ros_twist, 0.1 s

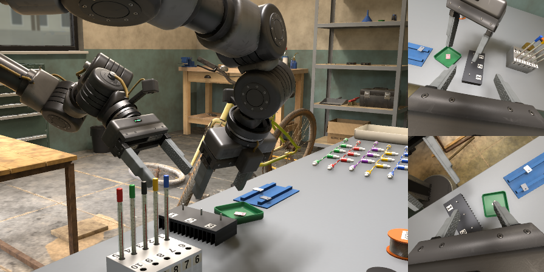R 613 -211 71, -13 51 -85, 97 24 0, 76. L 530 -173 92, 45 -65 -61, -82 -58 0, 87. Camera 346 -905 303, 32 93 -19, 95 -32 0

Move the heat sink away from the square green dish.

right_twist: {linear: {x: -0.071, y: -0.048, z: 0.019}, angular: {x: 0.06, y: 0.01, z: 1.04}}
right_gripper: {position: 0.087}
left_twist: {linear: {x: -0.021, y: 0.029, z: 0.063}, angular: {x: 0.00, y: 0.00, z: 0.00}}
left_gripper: {position: 0.087}
